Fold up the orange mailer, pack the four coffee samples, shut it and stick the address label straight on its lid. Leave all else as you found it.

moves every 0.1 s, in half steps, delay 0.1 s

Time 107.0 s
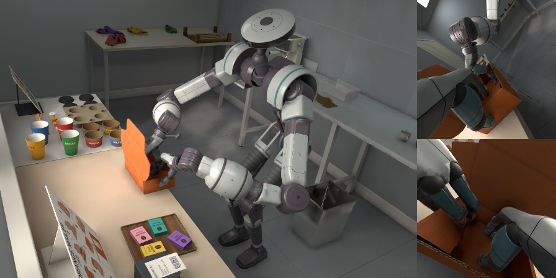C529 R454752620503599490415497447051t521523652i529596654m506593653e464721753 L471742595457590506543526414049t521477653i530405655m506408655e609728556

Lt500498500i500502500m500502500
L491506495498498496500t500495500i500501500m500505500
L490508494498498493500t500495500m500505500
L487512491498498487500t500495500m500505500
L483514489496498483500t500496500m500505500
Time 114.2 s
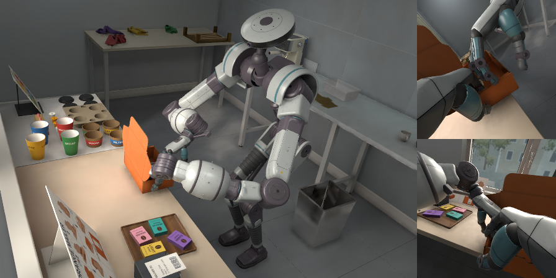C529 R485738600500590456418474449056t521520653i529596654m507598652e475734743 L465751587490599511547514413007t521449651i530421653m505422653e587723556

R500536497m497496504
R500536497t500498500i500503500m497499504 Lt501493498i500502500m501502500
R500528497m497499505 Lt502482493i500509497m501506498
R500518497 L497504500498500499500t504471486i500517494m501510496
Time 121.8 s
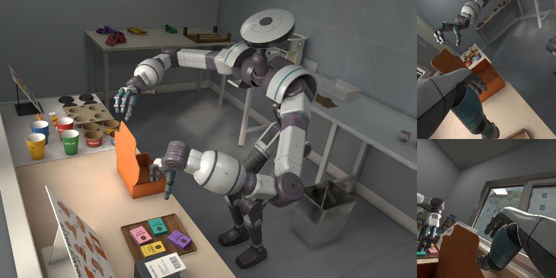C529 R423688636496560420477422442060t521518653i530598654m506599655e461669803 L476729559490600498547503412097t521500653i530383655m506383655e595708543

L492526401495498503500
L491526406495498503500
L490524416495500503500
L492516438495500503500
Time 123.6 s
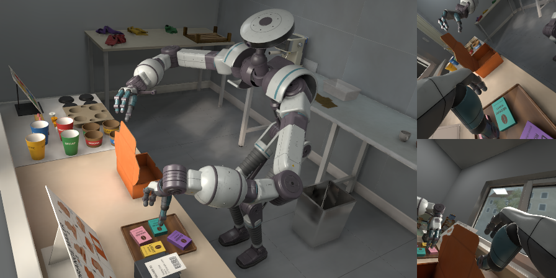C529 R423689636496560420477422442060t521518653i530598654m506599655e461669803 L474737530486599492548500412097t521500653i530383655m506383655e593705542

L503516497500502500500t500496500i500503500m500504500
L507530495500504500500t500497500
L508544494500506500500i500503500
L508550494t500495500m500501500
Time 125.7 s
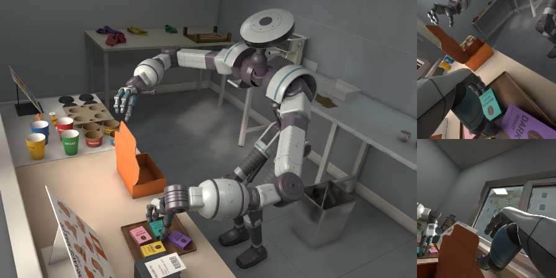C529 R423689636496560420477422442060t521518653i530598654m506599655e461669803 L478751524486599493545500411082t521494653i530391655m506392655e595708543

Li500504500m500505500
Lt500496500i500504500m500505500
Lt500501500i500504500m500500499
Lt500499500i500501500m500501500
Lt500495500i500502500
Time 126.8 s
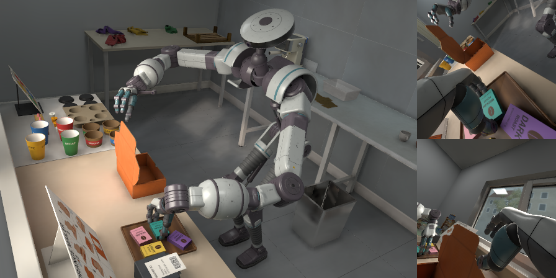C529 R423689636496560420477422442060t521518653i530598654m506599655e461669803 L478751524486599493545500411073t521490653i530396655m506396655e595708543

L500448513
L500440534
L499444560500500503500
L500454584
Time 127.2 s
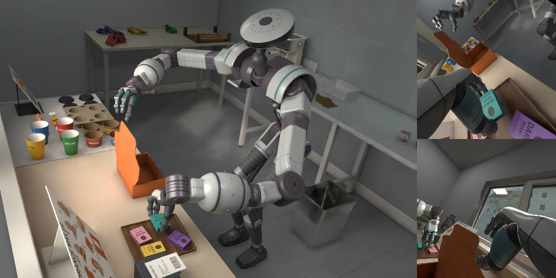C529 R423689636496560420477422442060t521518653i530598654m506599655e461669803 L478741527486599493545500411073t521490653i530396655m506397654e596705542

L501464598500498503500
L503468605497498503500
L500466605499498504500
L494468605500498503500e503508503
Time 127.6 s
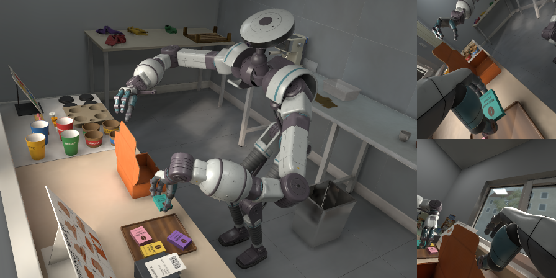C529 R423689636496560420477422442060t521518653i530598654m506599655e461669803 L478733547484598491546499411073t521490653i530396655m506397654e600708542

L484474602500498503500
L468484596
L449492591500498503500
L436500587500498503500
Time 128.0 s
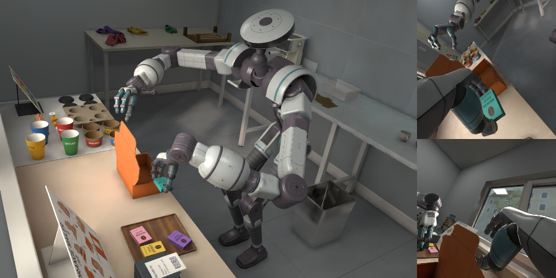C529 R423689636496560420477422442060t521518653i530598654m506599655e461669803 L475727568482598490547499412073t521490653i530396655m506397654e598710543

L430502585499498504500
L427504585
L430504585499500504500
L433504582499498504500
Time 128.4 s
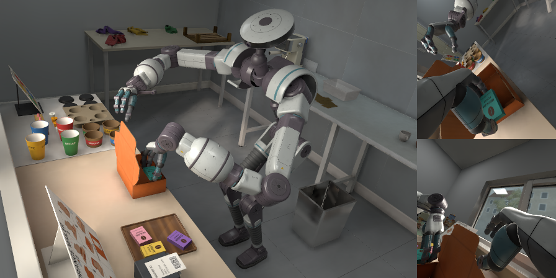C529 R423689636496561420477422442060t521518653i530598654m506599655e461669803 L461728586481597488549499413073t521490653i530396655m506397654e583714550

L440504570499498504500
L456502552
L473500532499500504500
L488500514
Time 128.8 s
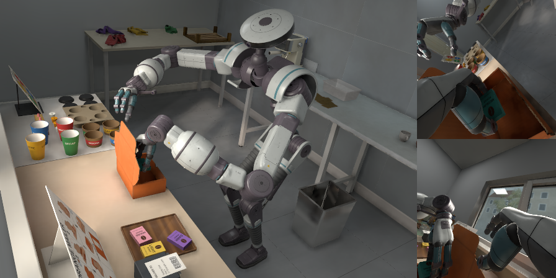C529 R423689636496560420477422442060t521518653i530598654m506599655e461669803 L449728600479597488549500413073t521490653i530396655m506397654e569716557

hold
hold
L500500500
L496504499
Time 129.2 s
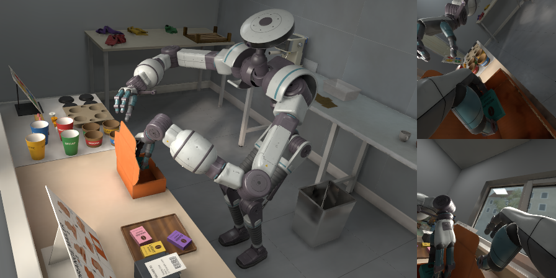C529 R423689636496560420477422442060t521518653i530598654m506599655e461669803 L447728603477597487550500413073t521490653i530396655m506397654e568716557

L488516492
L479532487
L475552484
L475564486
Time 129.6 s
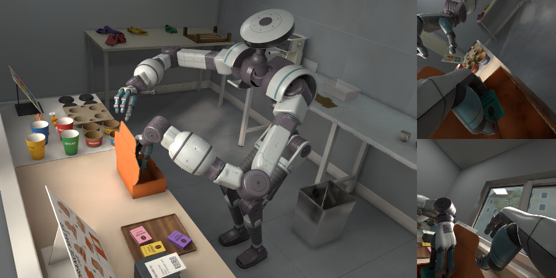C529 R423689636496560420477422442060t521518653i530598654m506599655e461669803 L445730602477597487550500413073t521490653i530396655m506397654e567717558

L484570491
L494566498
L501556498
L500540500
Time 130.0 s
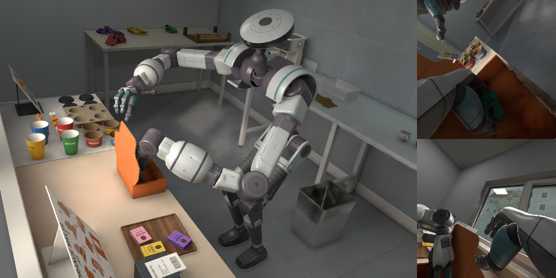C529 R423689636496561420477422442060t521518653i530598654m506599655e461669803 L441746599478597487549500413073t521490653i530396655m506397654e568721562

L500526500
L500514500
Lt502491500
hold
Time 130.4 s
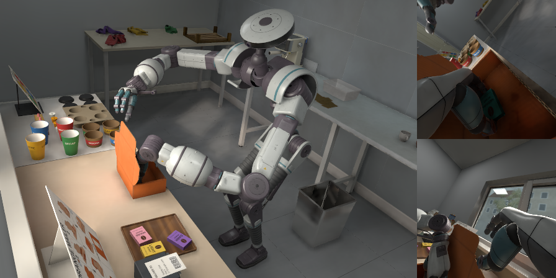C529 R423689636496560420477422442060t521518653i530598654m506599655e461669803 L441751599477597487549500413073t521490653i530396655m506396654e569723563

hold
Lt501494500i500503500m500503500
Lt500499500i500501500m500501500
Lt499500500i500499500m500499500
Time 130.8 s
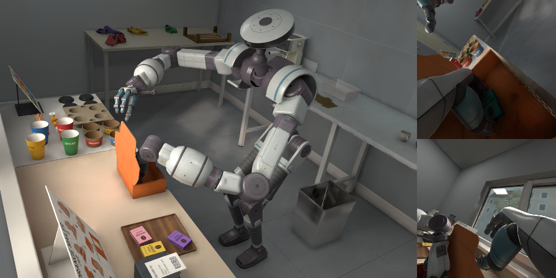C529 R423689636496560420477422442060t521518653i530598654m506599655e461669803 L441752599477597487549500413073t521490653i530396655m506396655e569723563

Lt500501500
Li500499500m500499500
Lt500501500i500499500m500499500
Lt500504500i500496500m500496500
Lt500507500i500491500m500492500
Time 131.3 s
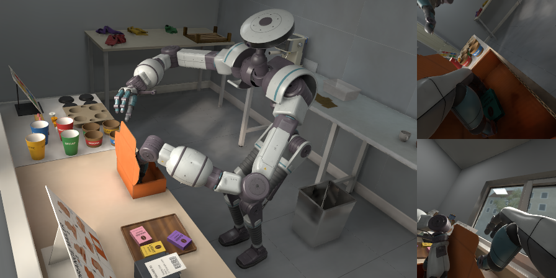C529 R423689636496560420477422442060t521518653i530598654m506599655e461669803 L441752599477597487549500413078t521492653i530394655m506394655e570723563

Li500493500
Lt501502500i500497500
hold
L500496500
L500492500
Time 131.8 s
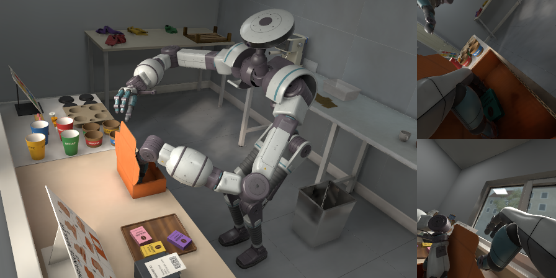C529 R423689636496560420477422442060t521518653i530598654m506599655e461669803 L441752599477597487549500413090t521498653i530387655m506387655e570723563

L502480501
L505464504
L512442508
L523428509501500498500
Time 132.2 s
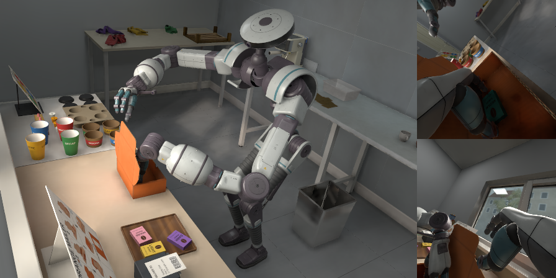C529 R423689636496560420477422442060t521518653i530598654m506599655e461669803 L441749600477596487549500413090t521497653i530387655m506387655e569722562

L533422507501498498500
L542426497501496498500
L553446472501494498500
L561468447501492498500
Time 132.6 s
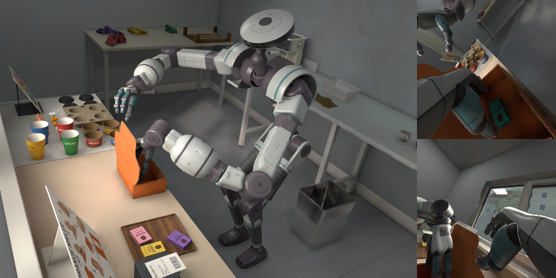C529 R423689636496560420477422442060t521518653i530598654m506599655e461669803 L448732601478597487551500414090t521497653i530387655m506387655e571718558

L567486428503488497500
L567492418503488497500
L568498414503486497500
L567496415503486497500
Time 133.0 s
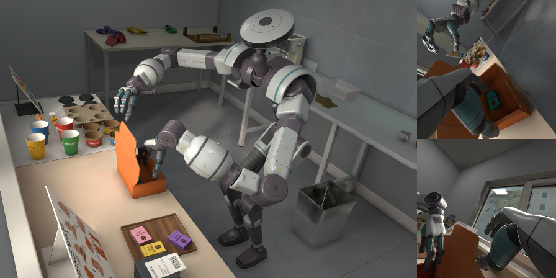C529 R423689636496560420477422442060t521518653i530598654m506599655e461669803 L461728587480597487557501418090t521497653i530387655m506387655e585716550

L567498415503486497500e581476469
L564500413503488497500
L556506409503486497500
L549512405503486497500
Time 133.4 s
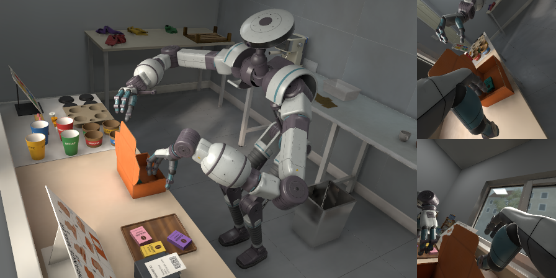C529 R423689636496560420477422442060t521518653i530598654m506599655e461669803 L474727571482597487564501423090t521497653i530387655m506387655e603712544

L545516404501486496500
L542518402501488496500
L540520400503488497500
L540520400503486497500
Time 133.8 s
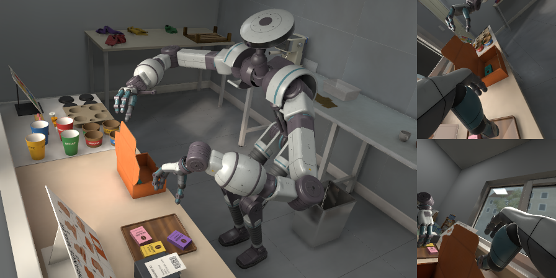C529 R423689636496560420477422442060t521518653i530598654m506599655e461669803 L485730549486598487572501431090t521497653i530387655m506387655e615708541

L539522402500486497500
L538520403500486497500
L538518406500486497500
L533516418501488498500
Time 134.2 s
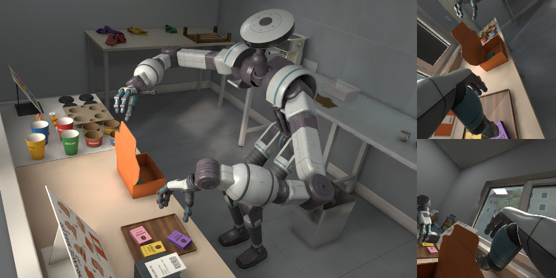C529 R423689636496560420477422442060t521518653i530598654m506599655e461669803 L492734531489599487578501437090t521497653i530387655m506387655e623705540

L522512440501492498500
L514508462
L507504482498498499500
hold
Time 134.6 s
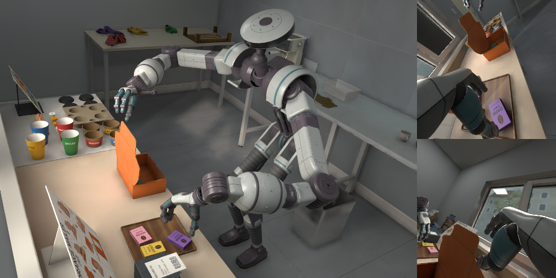C529 R423689636496560420477422442060t521518653i530598654m506599655e461669803 L499737515491599488582501443090t521497653i530387655m506387655e626703539

hold
L499512502
L497526500500502500500
L497544500
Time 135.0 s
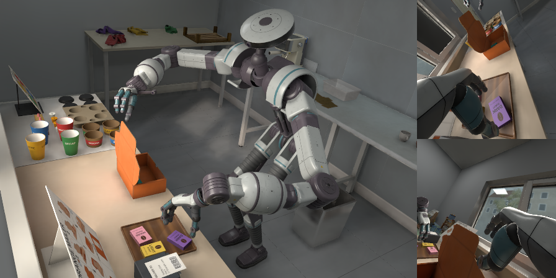C529 R423689636496560420477422442060t521518653i530598654m506599655e461669803 L499738514491599487582500443090t521497653i530387655m506387655e626703539

L498550499500502500500
L500550500
L500538500e502506504
L500528500
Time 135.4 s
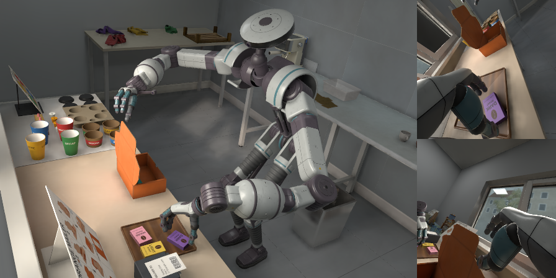C529 R423689636496560420477422442060t521518653i530598654m506599655e461669803 L499747514491599488582500442090t521497653i530387655m506387655e626707541

L500518500
hold
L500506500
hold
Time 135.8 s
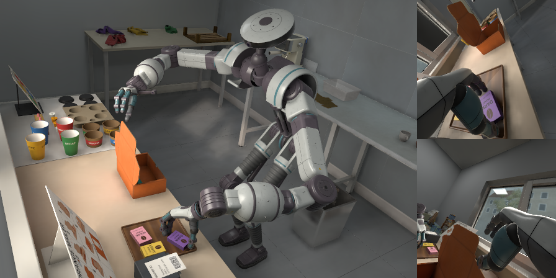C529 R423689636496560420477422442060t521518653i530598654m506599655e461669803 L499752514491599487582500442090t521497653i530387655m506387655e626707542

hold
Lt500499500i500501500m500502500
Lt500495500i500504500m500505500
Li500504500
Lt500496500i500504500m500505500
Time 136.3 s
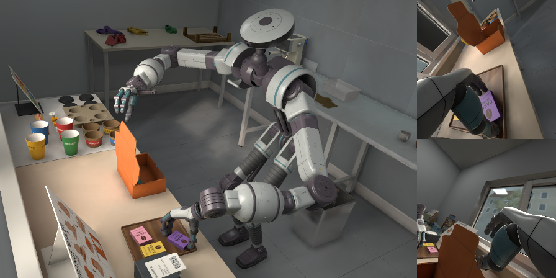C529 R423689636496560420477422442060t521518653i530598654m506599655e461669803 L499752514491599488582500442087t522496653i530388655m506389655e626707542

Lt500496500i500504500m500505500
Lt500496500i500504500m500505500
Lt500496500i500504500m500505500
Lt500501500i500504500m500500499
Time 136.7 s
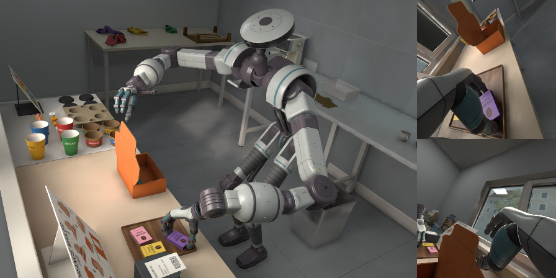C529 R423689636496560420477422442060t521518653i530598654m506599655e461669803 L499752514491599488582500442076t522491653i530394655m506395655e626707542

Lt500499500i500501500m500501500
Lt500494500i500502500m500501500
Lt500489500i500504500m500503500
hold
Lt500490500i500506500m500505499
L500494500
L500484500
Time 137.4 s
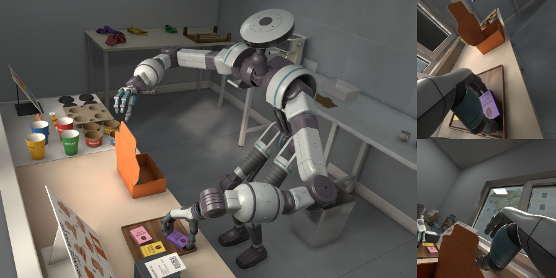C529 R423689636496560420477422442060t521518653i530598654m506599655e461669803 L499752514491599488582500442074t522489653i530395655m506395655e626707542

L499464504
L497448510500502500500
L490444531499506502500
L479448553499508502500
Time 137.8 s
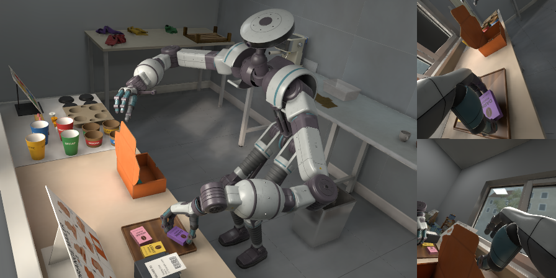C529 R423689636496560420477422442060t521518653i530598654m506599655e461669803 L499747514491599488582500442073t522490653i530396655m506396654e626705541

L468460578497510500500
L463468592499512502500
L459472601499512502500
L460472600499512502500
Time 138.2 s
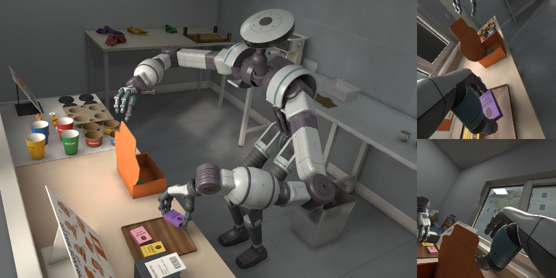C529 R423689636496560420477422442060t521518653i530598654m506599655e461669803 L493736530489598487577500436073t522490653i530396655m506396654e623706540

L460472603499514502500
L460474603499514504500
L459474601499514504500
L460478600499514502500
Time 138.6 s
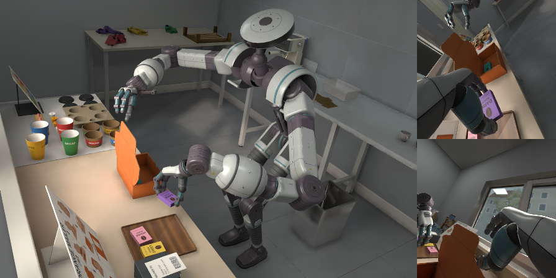C529 R423689636496560420477422442060t521518653i530598654m506599655e461669803 L484730551486598486571500429073t522490653i530396655m506396654e614709542

L455484599499514502500
L451494598500514503500
L448500598500514503500
L445504598499512504500
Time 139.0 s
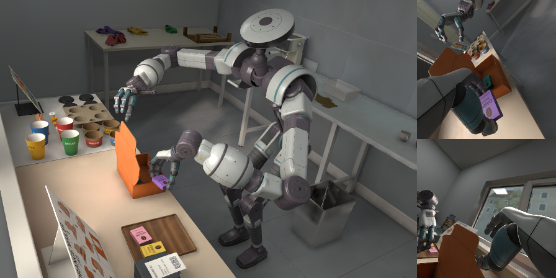C529 R423689636496560420477422442060t521518653i530598654m506599655e461669803 L475727572483598486563500423073t522490653i530396655m506396654e601712545

L445504598497512503500
L447506597499514502500
L449504593499514502500
L452506588499512504500
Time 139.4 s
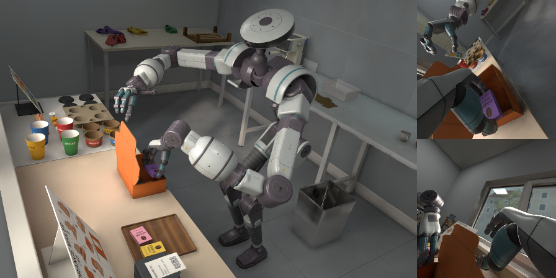C529 R423689636496561420477422442060t521518653i530598654m506599655e461669803 L465728590481597486557500418073t522490653i530396655m506396654e585716551

L463504565499508504500
L477502543500506503500
L489500519
L498500506
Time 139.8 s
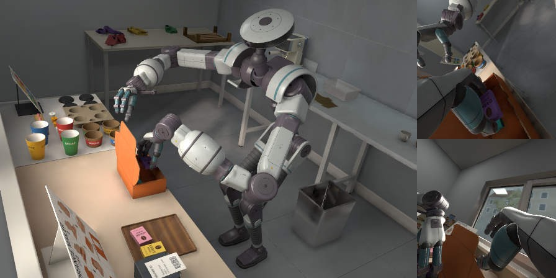C529 R423689636496560420477422442060t521518653i530598654m506599655e461669803 L455729607478597487550500413073t522490653i530396655m506396654e575719557

hold
hold
L501516498
L503534500
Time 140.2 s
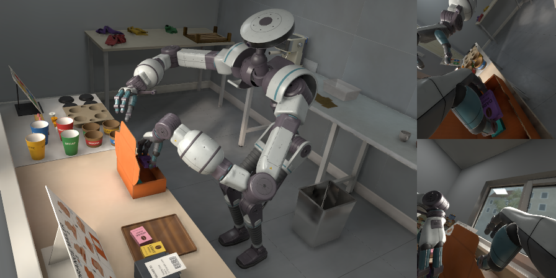C529 R423689636496560420477422442060t521518653i530598654m506599655e461669803 L455729608477597487550500413073t522490653i530396655m506396654e574719557

L503556500
L503568500
L501572498
L501566498
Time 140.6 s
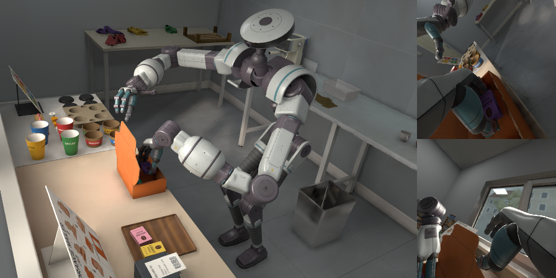C529 R423689636496560420477422442060t521518653i530598654m506599655e461669803 L455739608477597488550500413073t522490653i530396655m506396654e578723559

L500552500
L500538500
L500524500
L500514500
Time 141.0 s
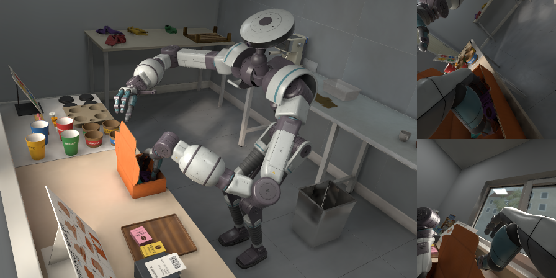C529 R423689636496560420477422442060t521518653i530598654m506599655e461669803 L455750607477597488549500413073t522490653i530396655m506396654e581727561

L500506500
hold
hold
L500504500498498499500t501495500i500503500m500502500
Lt501500500i501500500m500501500
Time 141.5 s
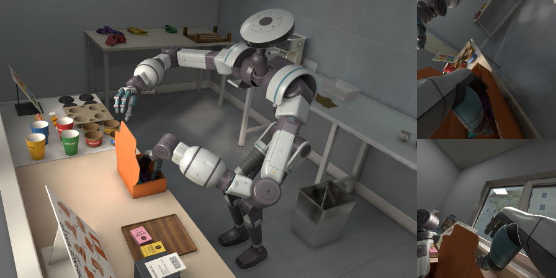C529 R423689636496560420477422442060t521518653i530598654m506599655e461669803 L456752607477597488550501413073t521489653i530396655m506396654e581727561

Lt500501500i500499500m500499500
hold
Lt499500500i500498500m500498500
Lt500501500
